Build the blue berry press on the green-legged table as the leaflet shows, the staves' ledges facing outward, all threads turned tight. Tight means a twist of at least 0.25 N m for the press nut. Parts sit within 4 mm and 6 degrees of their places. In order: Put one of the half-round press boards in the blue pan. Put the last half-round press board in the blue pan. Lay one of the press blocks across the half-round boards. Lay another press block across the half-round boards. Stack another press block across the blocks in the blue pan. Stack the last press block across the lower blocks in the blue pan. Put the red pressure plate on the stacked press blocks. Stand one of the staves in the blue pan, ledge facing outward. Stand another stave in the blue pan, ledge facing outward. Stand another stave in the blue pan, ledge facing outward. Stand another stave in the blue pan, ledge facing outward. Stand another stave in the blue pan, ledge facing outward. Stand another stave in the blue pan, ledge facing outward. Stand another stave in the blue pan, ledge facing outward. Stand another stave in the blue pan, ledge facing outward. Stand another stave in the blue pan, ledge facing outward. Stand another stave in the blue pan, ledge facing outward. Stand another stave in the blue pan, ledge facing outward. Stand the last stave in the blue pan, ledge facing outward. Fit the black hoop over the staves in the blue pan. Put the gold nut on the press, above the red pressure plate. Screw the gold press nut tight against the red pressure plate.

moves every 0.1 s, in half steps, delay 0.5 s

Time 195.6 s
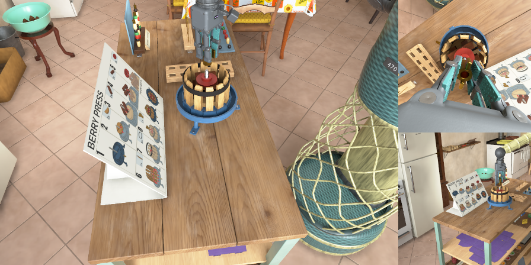C551 R504622426501600499438500422023e551530531

hold
hold
hold
R500500500
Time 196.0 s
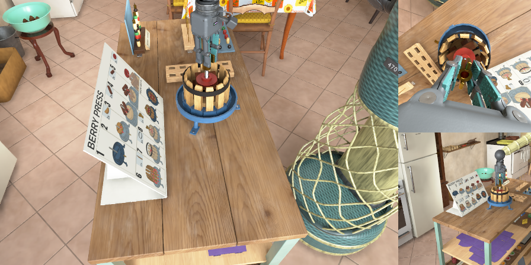C551 R504625426501600500438501422023e550531530

R500504500
R501506498
R501508498
R500508500
R500508500
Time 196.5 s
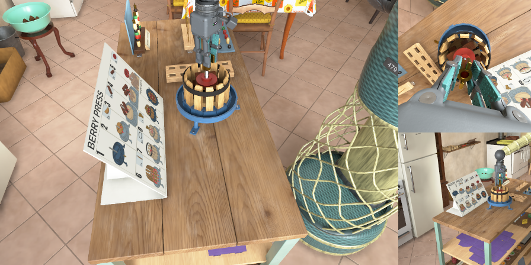C551 R504625426501600500438501422023e550531530

R500506500
R500506500
R503508500
R501510498500500500500
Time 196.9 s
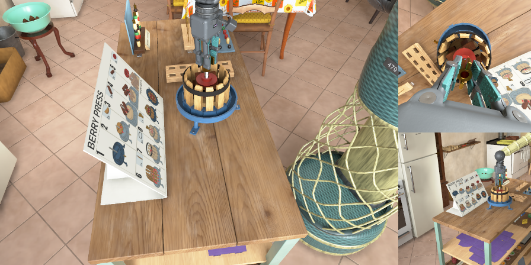C551 R504627426501600500438501422023e550531530

R500508500
R501498498
R498498499
hold
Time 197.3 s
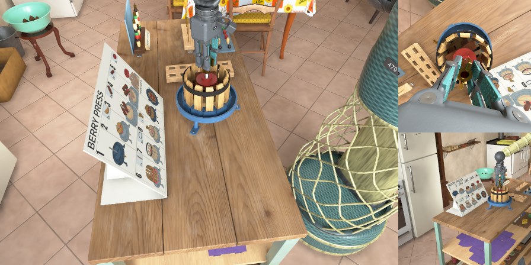C551 R504629426501600500438501422023e549531530

hold
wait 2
R498498499500508500500
R498498499500544500500
R498498499500584500500e507474485
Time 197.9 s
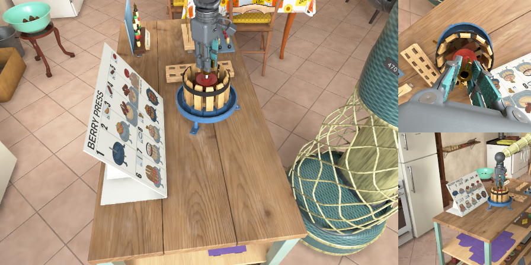C551 R504630426501600500438501422023e549532529

R498498499502604501500
R498498499502608501500e509464477
R498498499502610501500
R498498499500610500500
R498498499500612500500e514456468
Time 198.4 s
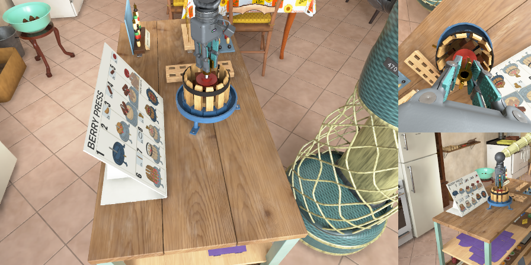C551 R504630426502600500422501437023e549530529

R498498499501614498500
R498498499501614498500e518452457
R498498499502614501500e519450453
R498498499502614501500
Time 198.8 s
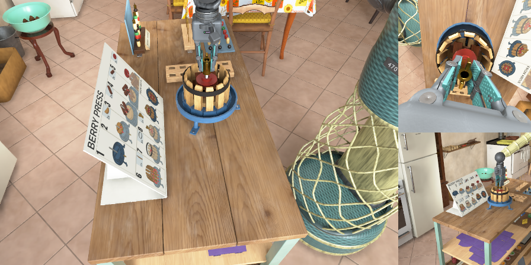C551 R504630426501600500401501512023e552523524

R498498499502614501500e523444439
R500498497503614500500
R500498497503614500500e527444428
R500498497502614501500
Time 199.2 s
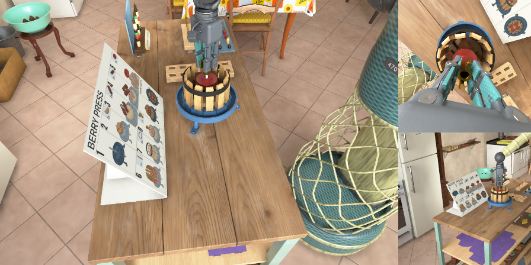C551 R504630426502600499442502581023e555513517

R500498497502614501500e530448418
R500498497503614500500
R500498497503614500500e531456408
R500498497502614501500
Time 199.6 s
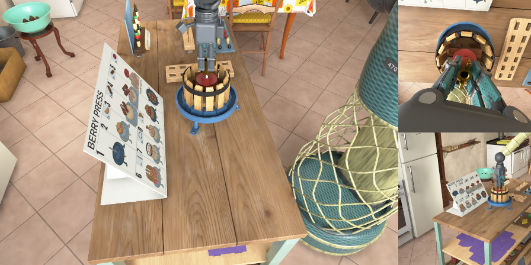C551 R504631426502600500522500597023e560502505

R500498497502612501500
R500498497502580501500e521480432
R500498497502534501500
hold
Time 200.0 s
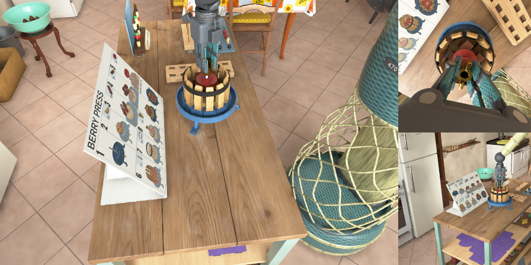C551 R504631426502600500588499548023e566491488

hold
R500498497500498500540
R500498497500498500540
R498500499500498500540
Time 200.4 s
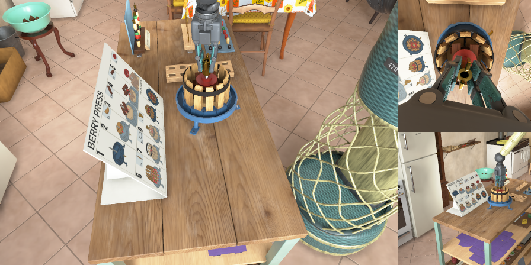C551 R504631426501600500598499482023e571484471

R500500500500498500521
hold
hold
R501500498500486500500
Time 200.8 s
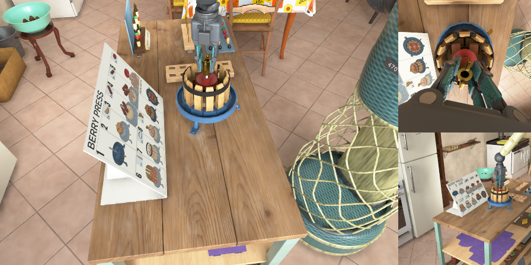C551 R504631426501600500598499481035e572484470

R501500498500442500500
R502500501500402500500e474528583
R500500503498384499500
R499500502498382499500
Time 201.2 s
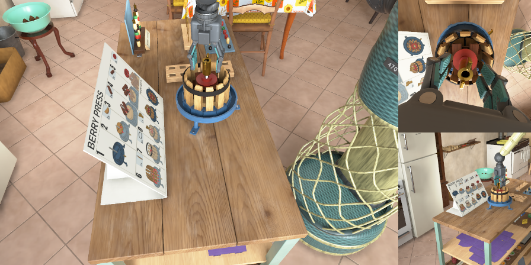C551 R504631426501600500598499482068e572484470

R498500499500382500500e468548591
R501500498500382500500
R502500501498382499500e468556583
R502502501498382499500e469558576
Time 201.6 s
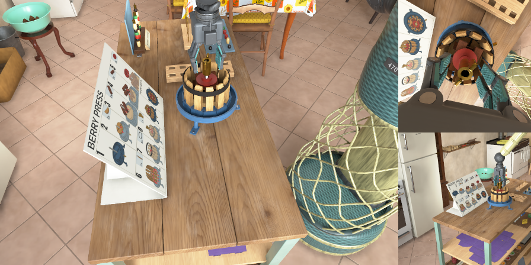C551 R504631426501600501595499532068e569487479

R498502499500382500500
R500500497500384500500e475558560
R503498497498386499500
R502500501498388499500e480554548
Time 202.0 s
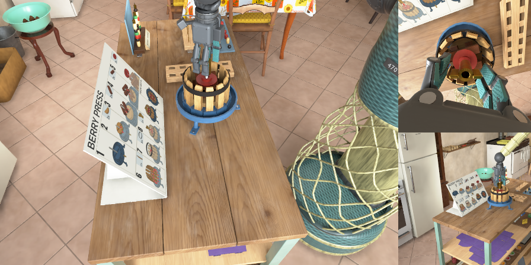C551 R504631426501600501535499594068e562497498

R500502500499390502500
R500500497499392502500e486546535
R501500498500392500500
R500500500500392500500e487542528
